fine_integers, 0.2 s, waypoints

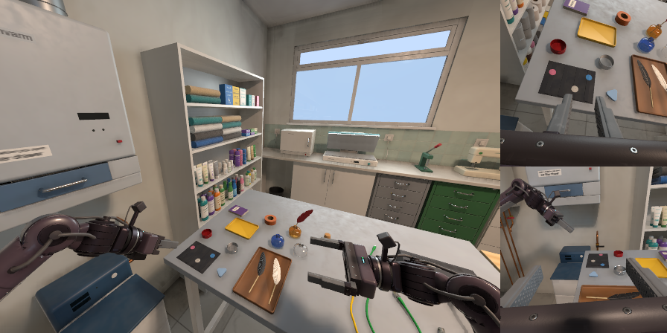R 446 -248 226, 54 84 -7, 84 -54 2, 110. L 629 155 174, 52 -53 -67, -59 -79 16, 29. Camera 146 -19 587, 93 -18 -31, -19 -98 0
44586,-24758,22567,-16775,-9400,-15792,11000,62880,15455,17379,24544,-7243,9987,2923

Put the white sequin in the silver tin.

44584,-24751,22566,-16762,-9409,-15799,11000,65150,13191,14088,26288,-6889,9491,2923
